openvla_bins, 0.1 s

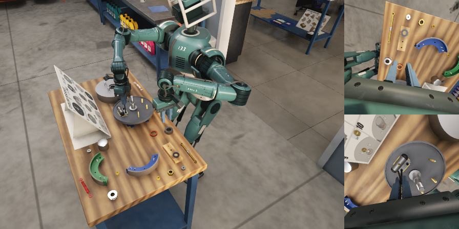R -259 -70 1291, 0 75 66, 14 -65 74, 4. L -26 18 1092, -1 74 68, -86 34 -38, 22. Base. Camera 947, 1 -75 -67

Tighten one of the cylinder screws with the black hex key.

128 128 128 128 162 159 1 128 128 128 128 128 128 52 128 128 128
